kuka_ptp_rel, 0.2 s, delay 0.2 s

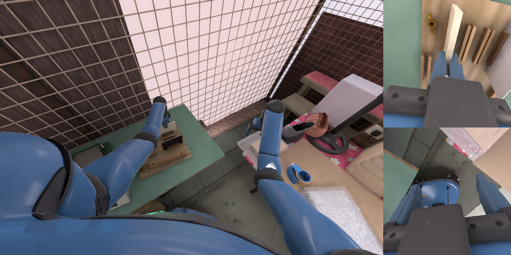R joints 2 33 79 0 -112 -2, 617 -234 226, 0 0 -100, 0 -100 0, 94. L joints 13 41 43 0 -84 -63, 641 344 105, 0 0 -100, -77 -64 0, 8. Torso joints 747. Base. Camera 102 18 903, 57 14 -81, 24 -97 0

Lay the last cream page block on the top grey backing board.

R: PTP_REL {A1 0.02, A2 -0.04, A3 0.08, A4 0.01, A5 -0.03, A6 -0.01}
L: PTP_REL {A1 0.00, A2 -0.98, A3 5.92, A4 0.00, A5 -4.92, A6 -0.01}
L: GRIP(1.0)
